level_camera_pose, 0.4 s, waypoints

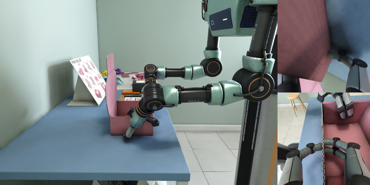R 57 317 915, -2 64 -77, -100 -2 1, 0, tips 0 -9 128, 12 6 130, -12 6 130. L -49 354 783, -42 74 52, -24 47 -85, 24, tips 0 19 125, 12 -25 130, -12 -21 132. Base. Camera 373, 0 24 97, 100 0 0
R514579479498564423400498501000t500500500i500500500m500500500 L488589446458574552476547415024t500500500i500500500m500500500 B500500500

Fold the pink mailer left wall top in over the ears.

R515581479500564423400500500000t500516488i500486491m500485491 L488590446463578550478545413026t500502500i500499500m500499500
